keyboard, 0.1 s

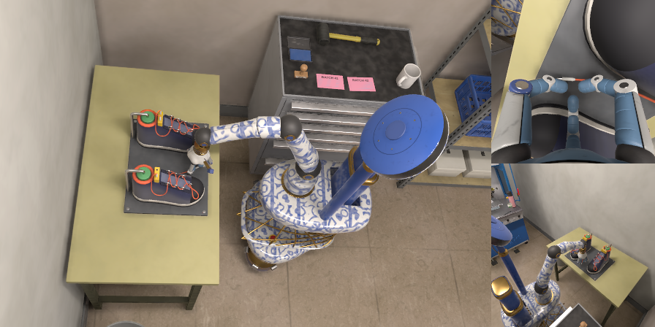R 109 1920 914, -6 100 -2, -100 -6 -6, 19, tips 0 -18 133, 15 9 133, -15 9 133. Base. Camera 1962, 15 89 44, 99 -17 0

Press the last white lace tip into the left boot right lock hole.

> a1 s1 q6 j1 x1
